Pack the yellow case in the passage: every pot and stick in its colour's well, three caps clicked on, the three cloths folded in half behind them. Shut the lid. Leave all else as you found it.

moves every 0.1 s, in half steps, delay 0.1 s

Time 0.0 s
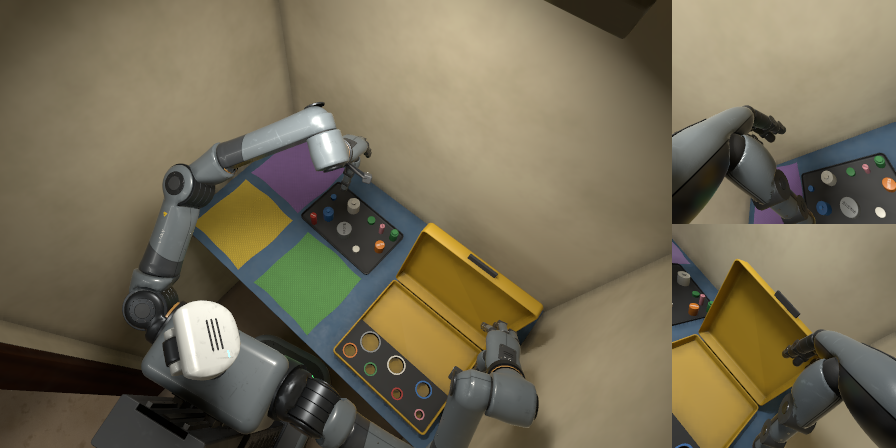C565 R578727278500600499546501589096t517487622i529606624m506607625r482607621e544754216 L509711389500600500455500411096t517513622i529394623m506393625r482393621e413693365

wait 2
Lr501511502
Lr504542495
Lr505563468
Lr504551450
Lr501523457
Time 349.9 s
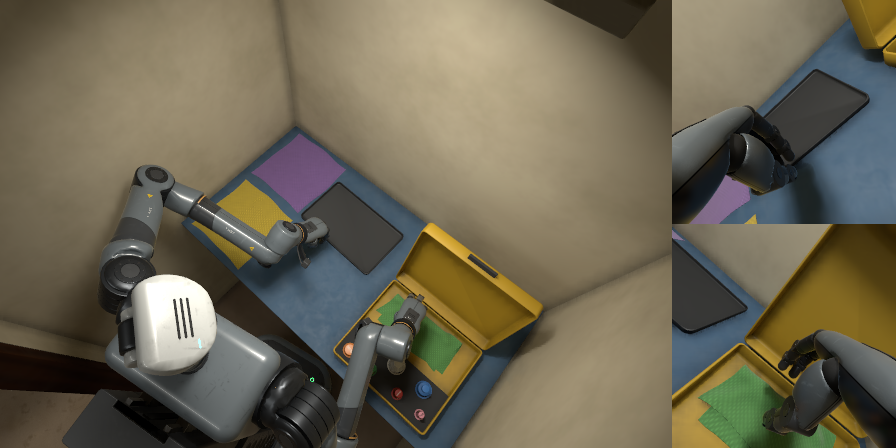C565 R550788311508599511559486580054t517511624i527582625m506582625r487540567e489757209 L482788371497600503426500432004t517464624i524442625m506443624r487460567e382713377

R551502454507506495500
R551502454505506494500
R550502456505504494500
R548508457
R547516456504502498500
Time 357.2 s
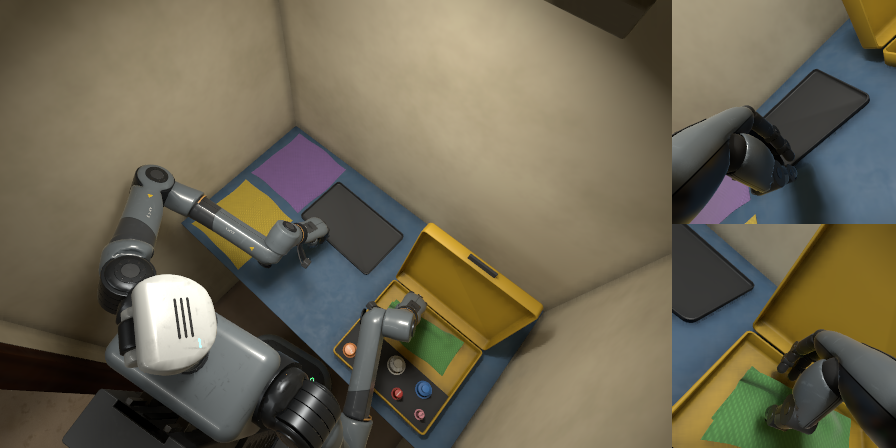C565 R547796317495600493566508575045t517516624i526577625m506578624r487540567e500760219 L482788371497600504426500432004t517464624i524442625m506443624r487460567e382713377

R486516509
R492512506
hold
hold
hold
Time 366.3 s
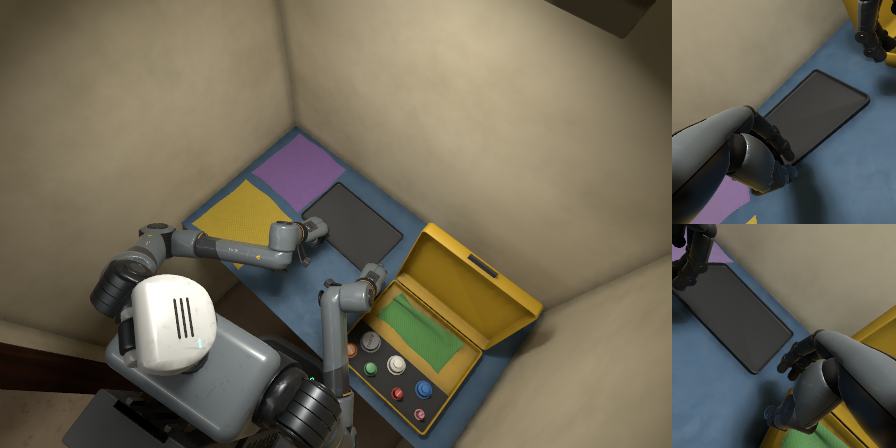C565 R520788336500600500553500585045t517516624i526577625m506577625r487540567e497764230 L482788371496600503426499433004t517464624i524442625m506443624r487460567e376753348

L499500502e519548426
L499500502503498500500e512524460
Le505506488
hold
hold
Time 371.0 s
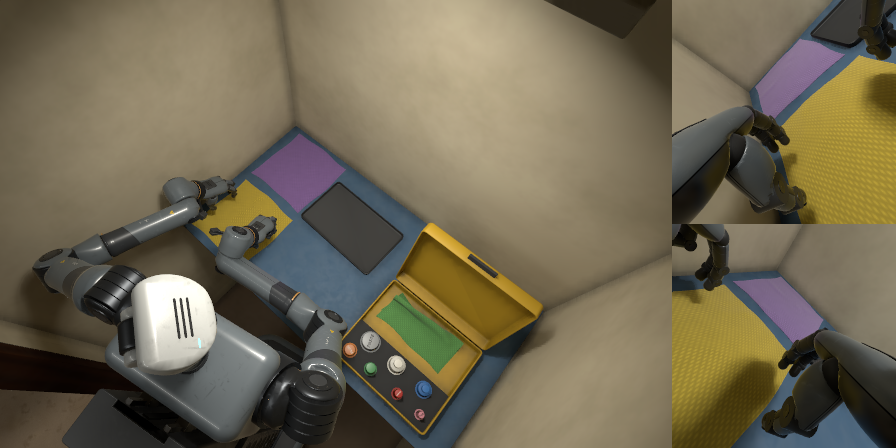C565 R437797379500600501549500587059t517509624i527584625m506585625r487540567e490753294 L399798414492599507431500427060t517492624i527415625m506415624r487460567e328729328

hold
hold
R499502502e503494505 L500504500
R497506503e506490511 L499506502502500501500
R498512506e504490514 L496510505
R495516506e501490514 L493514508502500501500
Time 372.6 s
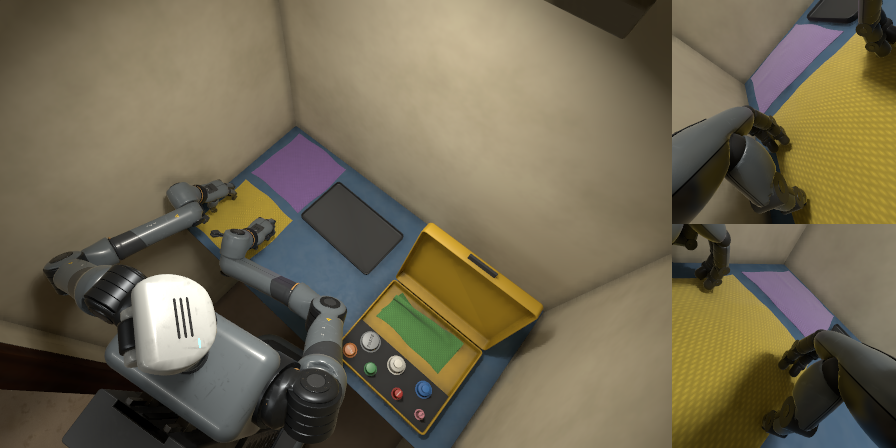C565 R434807382500600501549499587059t517509624i527584625m506585625r487540567e491747301 L397807417490599509431500427060t517492624i527415625m506415624r487460567e331734328

hold
hold
R500502500 L500504500
R500506500e503492508 L500506500
R498508499e505488512 L500508500
R501508498e505488510 L500508500
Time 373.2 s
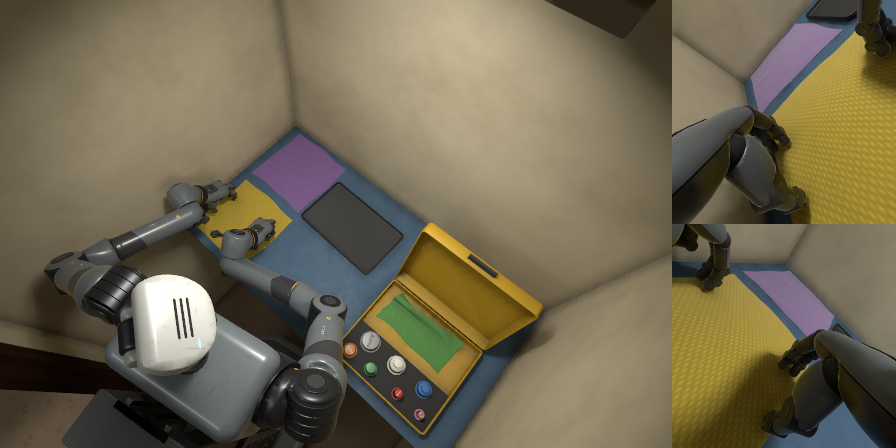C565 R434808382500600501549499587059t517509624i527584625m506585625r487540567e491746302 L397808417490599509431500427060t517492624i527415625m506415624r487460567e331735328

R501508498e503490508 L501508498
R500506500e503490508 L501506498
hold
Li500499500
L498506499499500502500
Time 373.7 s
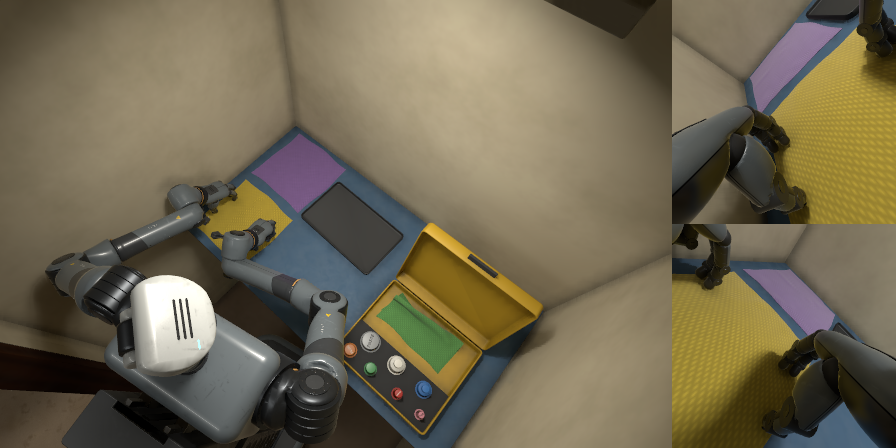C565 R434809382500600501549499587060t517509624i527584625m506585624r487540567e492743304 L397809417490599510431501427060t517492624i527416625m506415624r487460567e332735327

hold
hold
R500504500 L500508500500500500500i500499500
R500506500e503492508 L500508497501500498500
Li500498500
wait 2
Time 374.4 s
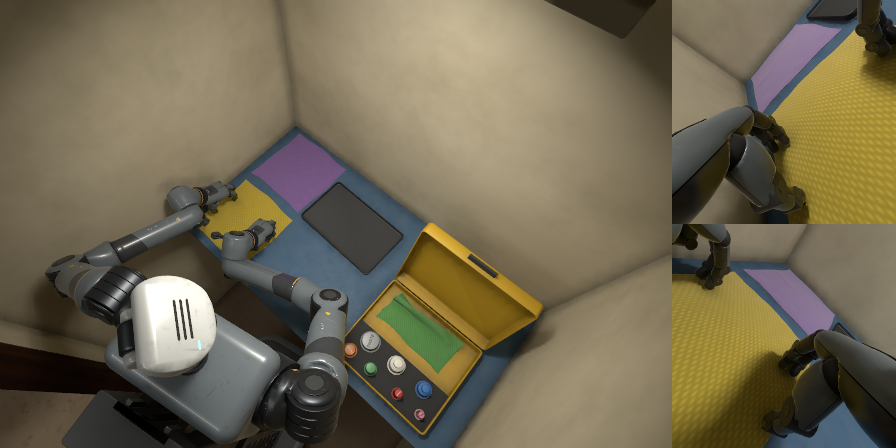C565 R434810382500600501549499587060t517509624i527585625m506585624r487540567e492742305 L397809416491599511431502427059t517491624i527415625m506415624r487460567e332736327

Rt500506500i500496499m500494500 Lt500494500i500505500m500505500
Rt500512500i499490499m500489500 Lt500489500i499511500m500511500
Rt500513500i499489500m500488500 Lt500488500i499512500m500512500
Rt500512500i499488500m500502500 Lt501489500i499512500m500512500
R502506501497500500500t501500500i500497500m500499500 L497508500t501490500i500498500m500505500
R502506501t502513498i500495499m500492499r500500499 Lt501491500m500505500
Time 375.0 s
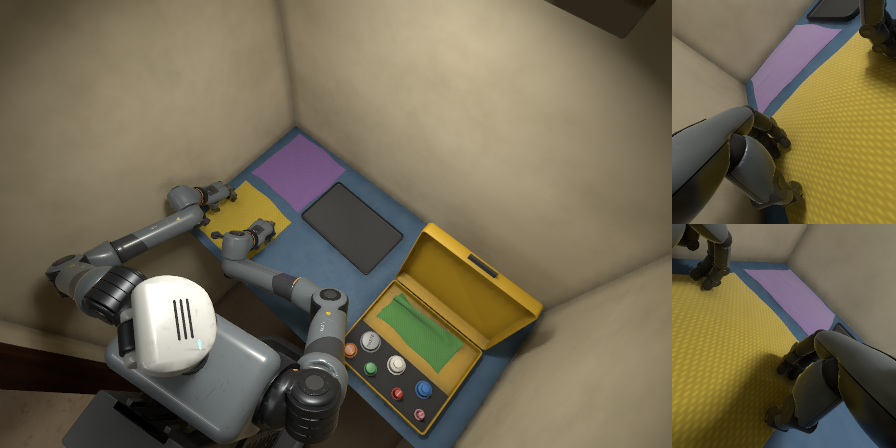C565 R434809382500600501549499587042t516517624i526571625m506580624r487540567e492742305 L397809416491599511431502427038t516481624i526423625m506429625r487460567e332736327

Rt503526494i499491498m500484497r500500497 L497508500t501489498i499509499m500505499r500500499
Rt503535489i499485496m500480495 Lt502477493i499518497m500512496r500500497
Rt503528490i499485496m500482495r500500497 Lt504467488i498525495m500516494
Rt501514495i499488497m500489497r500500497 Lt503475490i498521495m500514495r500500497
Rt500505499i499491499m500494500r500500497 Lt501490497i499512497m500507498r500500497
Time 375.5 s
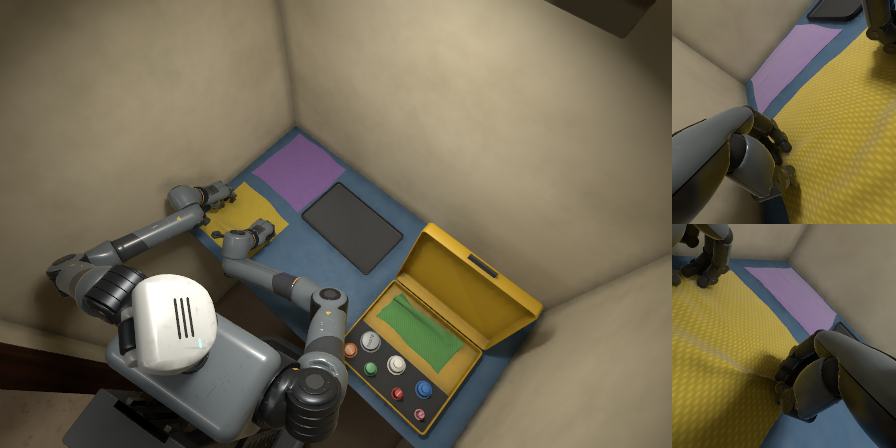C565 R434810382500600500549500587000t519545617i525561622m506561620r487540564e492742305 L397810417491599511431502427003t518458618i525434623m506442621r487460564e332736327

Rt500501501i499493499m500497501r500500497 Lt497526509i501492503m500485506r500500503
R500502500t500498502i500495499m500498501r500500497 Lt497532510i501490504
Rt500496502i500496500m500499501 Lt497525507i501489504m500488504
Rt500495502i500497500m500500501r500501498 Lt499511502i501490503
Rt499495502i500499500 Li501491502
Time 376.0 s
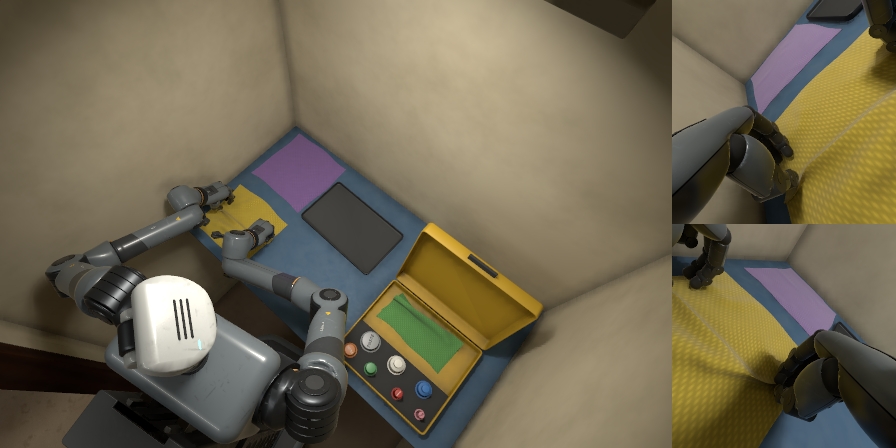C565 R434810382500600500549500587000t518542620i524557623m506558622r487540559e492742305 L397809416491599511431502427020t517471624i525436624m506433625r487460566e332736327

Rt499495502m500501501r500502499 Lt499508501
Rt499496502i500500501m500501501r500501501 Li501490502
Ri500500501m500502501r500500503 Lt499508500i501490501
Rt500497501r500499504 Li501490501
Rm500501501r500499504
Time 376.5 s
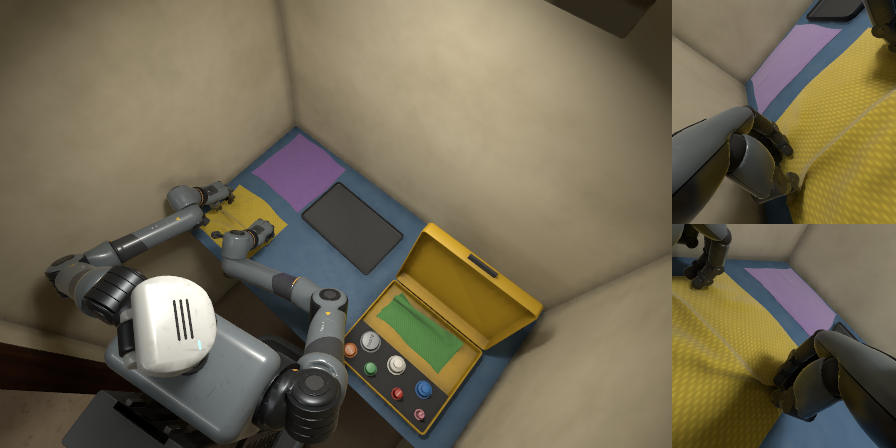C565 R434810382500600500549500587005t517537623i524557624m506559624r487541560e492742306 L397809416491599511431502427023t517473623i525433625m506433625r487460566e332736327

L500508500500500500500t499509501i501489501m500498500
R500502500500500500500t500496501i500503501m500503501r500500502 L500504500t499513501i501486501m500495500
R500498500501500498500t499491501i501509501m500508501r500500503e506492508 L498498499501500498500t499513501i501486501
R500496500t499487501i501514501m500512501r500499503e508486512 L497492500t500512501i501489500
R500492500504500498500t500488500i501513500m500511500r500499503e508484512 L500486500503502497500t500507500i500498499
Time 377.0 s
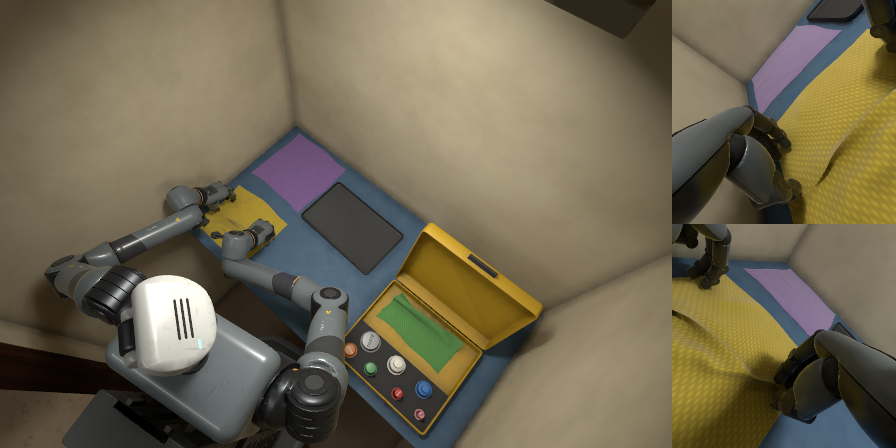C565 R434809382501600501549499587020t517529624i525565625m506566625r487540565e493741307 L397809416492599512431503428045t516485624i527419626m506428625r487460566e331736326

R498490499504500498500t500492500e508486509 L500482500t501495499i500503499m500503499
R501488498504500498500t500497500e506486511 L498482496503500497500t502480497i499510499m500507498r500500498
R500488500504500498500e505486510 L497484495503500497500t501494500i500503500m500499500r500500501
R498490499504500498500e504484511 L494488492t500499500i500505500r500500501
R497492497 L489494491t499504501r500500501
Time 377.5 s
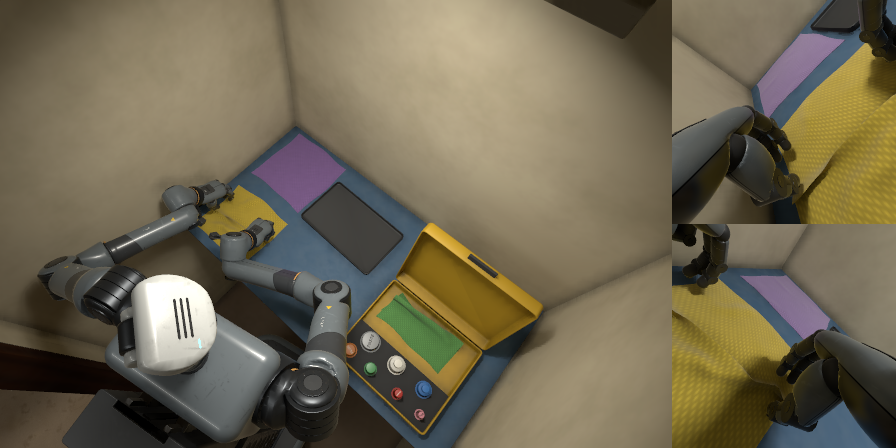C565 R434807382502600505549495587034t517521624i526572625m506572624r487540567e495738309 L396805416494599514431506428031t517476623i526425625m506431624r487460566e329734324

R497490497501500498500 L488496489
R497492495 L489498488
R497496495 L492500491i500501500
R498498496 L495500493
R498500499
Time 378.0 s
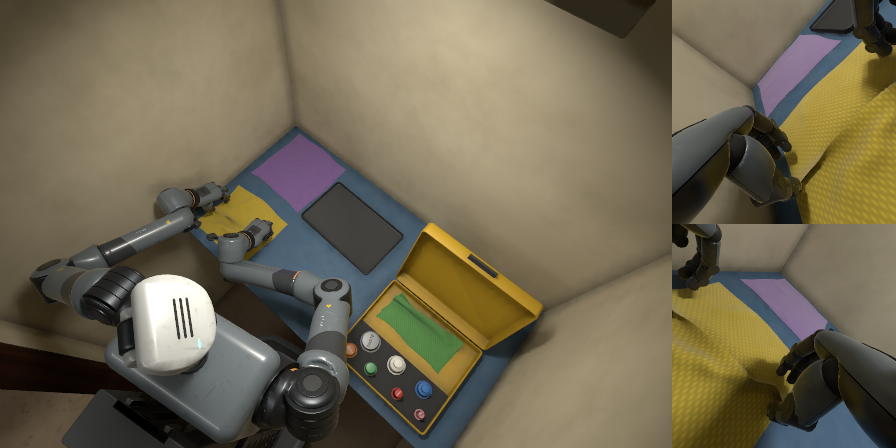C565 R433805381503600506549494587034t517521624i526572625m506572624r487540567e495737310 L394804413495599514431506428034t517478624i526428624m506428625r487460567e327731322

L500500500
hold
hold
R500502500 L503502500499500502500t500502500i500498500m500498500
R498504499499500502500 L503506500497500503500t500504500i500496500m500496500
R498506499496500502500 L504508501495498506500
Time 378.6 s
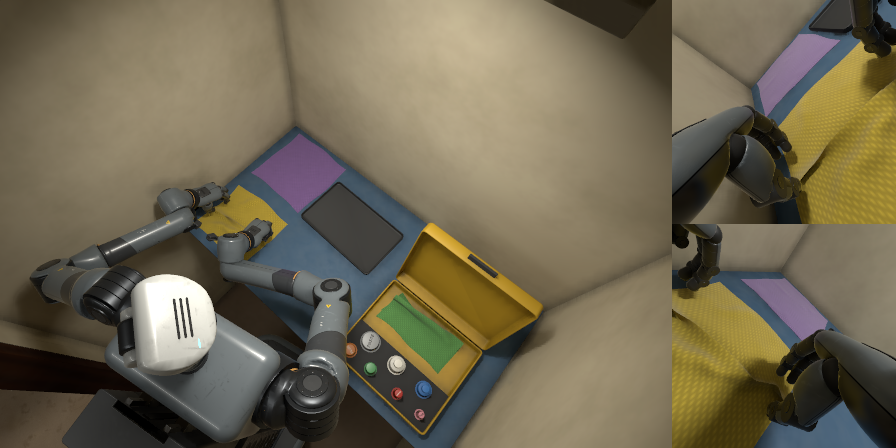C565 R433805381503600506549494587034t517521624i526572625m506572624r487540567e495737310 L394804413494599513431505428035t517479624i526427625m506427625r487460567e327731322

R500506500496500502500 L504510501493498508500
R500506500 L504510501495498506500
R501506498499500502500 L503508500496500505500
L503504500497500503500
hold
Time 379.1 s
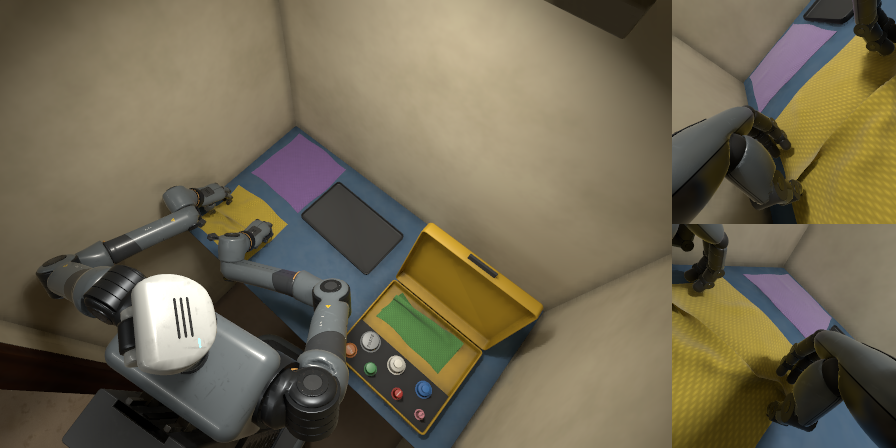C565 R433807381501600503549497587034t517521624i526572625m506572624r487540567e494737309 L394807413489599509431499427041t517482624i526424625m506424625r487460567e329732325

L500500500
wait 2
R500502500 L500502500
R500506500 L500506500
R498508499 L501510498
R500508500 L501510498
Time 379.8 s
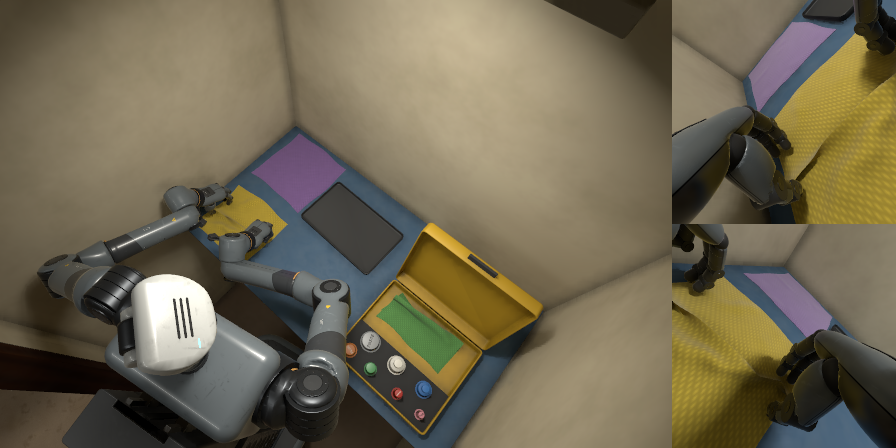C565 R433808381501600503549497587034t517521624i526572625m506572624r487540567e494738309 L394808413488599508431498427041t517482624i526424625m506424625r487460567e329733325

R500506500 L500510500
R501506498 L500508500
L500506500
hold
Li500498501
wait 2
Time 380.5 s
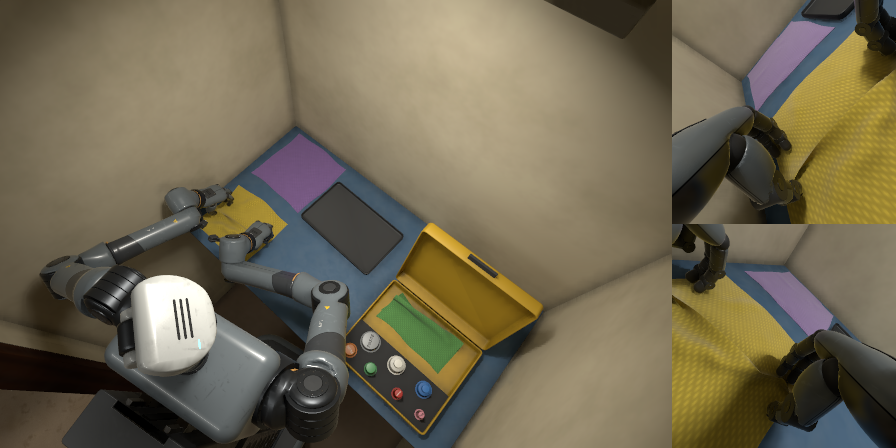C565 R433809380501600503549497587034t517521624i526572625m506572624r487540567e494738309 L395809413489599509431499427041t516483623i526426625m506424625r487460567e330734325

Rt500506500i500495500m500496500 L500506503
L503506505i500497500
Rt500506500i500495500m500496500 L505506507i500496500
Rt500505500i500495500m500496500 L506506508i501494500
Ri500495500m500496500 L506504508i501493501
Rt500504500i500495500m500496500 L506504508i501492501
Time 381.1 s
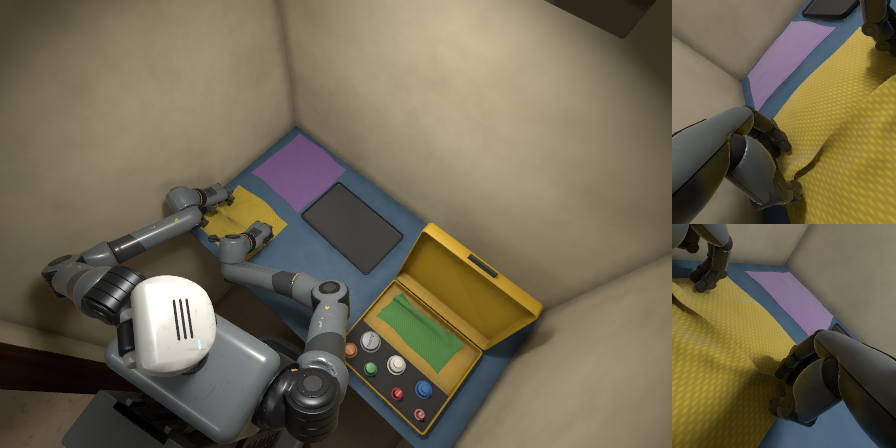C565 R433809380501600503549497587020t517529624i525565625m506566624r487540567e494738309 L396809414489599509431499427040t517483624i526428624m506424625r487460567e331735326

Rt500504500i499495500m500496500 L506504508i501491501
Rt500504500i499495500m500496500 L508504507i501491501
Rt500504500i499494500m500496500 L508504507i501491501
Rt500505500i499494500m500495500 L506504508
Rt500505500i499494500m500495500 Li501492501
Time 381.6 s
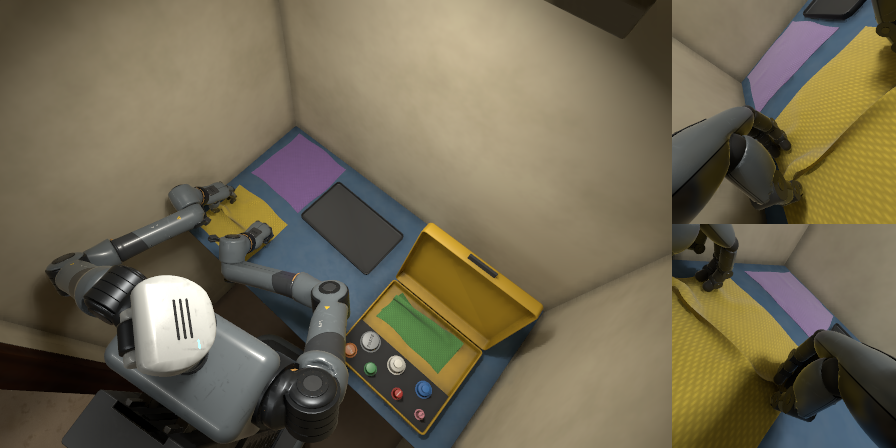C565 R433809380501600503549497587007t517535624i524557625m506560624r487540567e494738309 L397809416489599509431499427041t517483624i526425624m506424625r487460567e332736328

Rt500505500i499493499m500495500
Rt500505500i499493499m500495500 L502506501
Rt500505500m500495500
Rt500506500m500495500
Rt500507499m500494499
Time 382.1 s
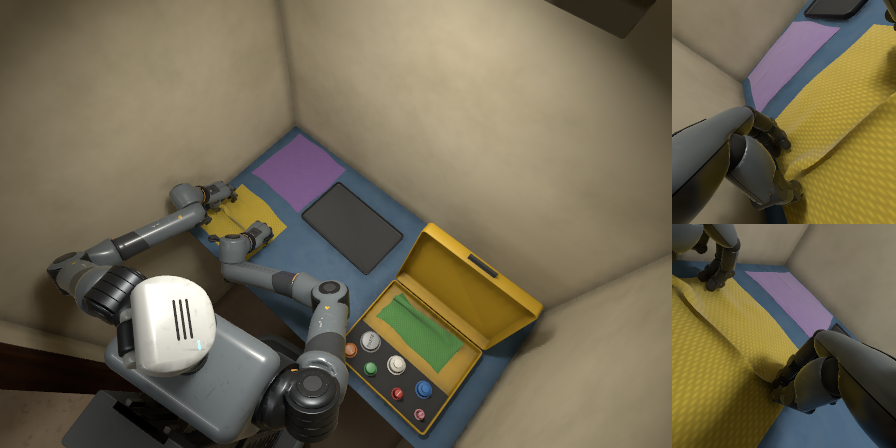C565 R433809380501600503549497587000t517540624i524551625m506554625r487540567e494738309 L398809416489599509431499427042t517483624i526424625m506424625r487460567e332736328

Rt501505499i500497499m500498499
Rt502517494i499490496m500493496r500501498
Rt504529487i499483493m500488493r500500497
R500502503t506537480i498479490m500484490r500500497
Rt506535481r500500497
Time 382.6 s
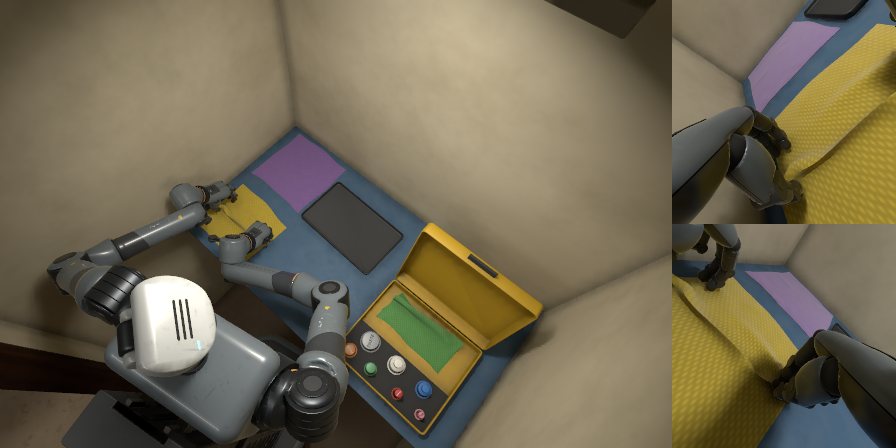C565 R433809380501600503549497587000t515544624i524551625m506549623r487540564e494738309 L398809416489599509431499427042t517483624i526424625m506424625r487460567e332736328

Rm500486491r500500497
Rr500500497
Rr500500497
R502498501r500500497 L502504501
R502496501499500502500 L500502500500500500500
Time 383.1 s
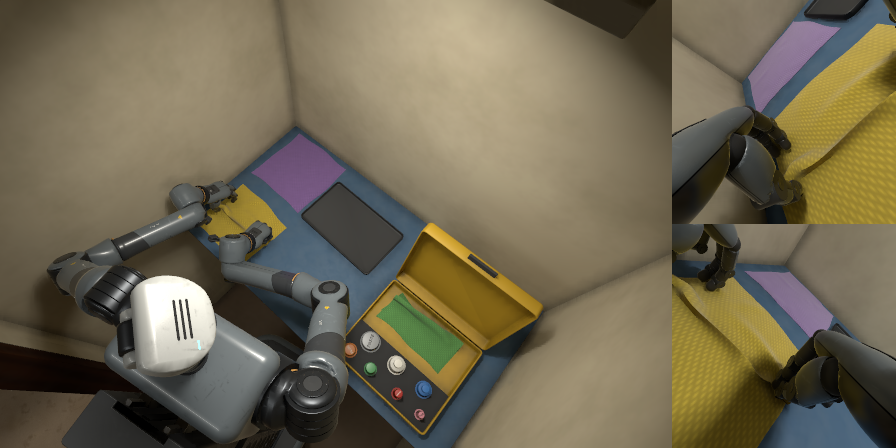C565 R433809380501600503549497587000t515545623i524551625m506549623r487540560e494738309 L398809416489599509431499427042t517483624i526424625m506424625r487460567e332736328

R502492501r500501498 L500500500501500498500
R502490501 L500496500
R500492500r500501499 L500496500501500498500i500498500
Rr500501499 Lt500498500i500499500m500501500
Rr500501499 Lt500493499i500504499m500503499r500500499
